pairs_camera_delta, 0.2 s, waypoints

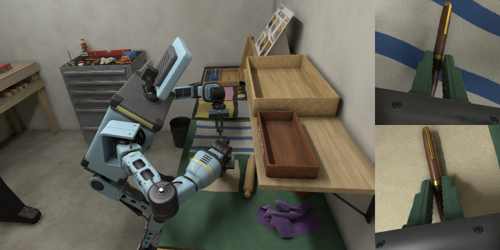R 162 211 1186, 13 52 84, 99 1 -16, 13. L 181 29 1426, 8 99 7, -100 8 3, 13. Base. Camera 833, -8 -85 -52

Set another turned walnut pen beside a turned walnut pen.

R: position x=+0 y=+6 z=+2 rotation rx=+0.0 ry=+0.1 rz=+0.0 grip=-4 | L: position x=+0 y=+0 z=+0 rotation rx=+0.1 ry=+0.3 rz=+0.0 grip=-4
